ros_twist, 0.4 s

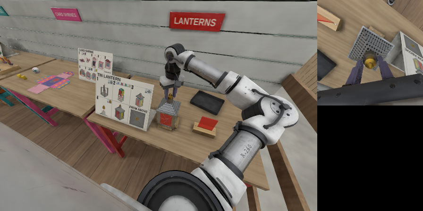R 683 154 1026, 0 0 -100, -72 69 0, 37. Base. Camera 244 33 1406, 64 28 -71, 40 -92 0

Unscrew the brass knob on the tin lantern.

twist: {linear: {x: 0.000, y: 0.000, z: 0.000}, angular: {x: 0.00, y: 0.00, z: -2.09}}
gripper: {position: 0.037}
cmd_vel: {linear: {x: 0.000, y: 0.000}, angular: {z: 0.000}}
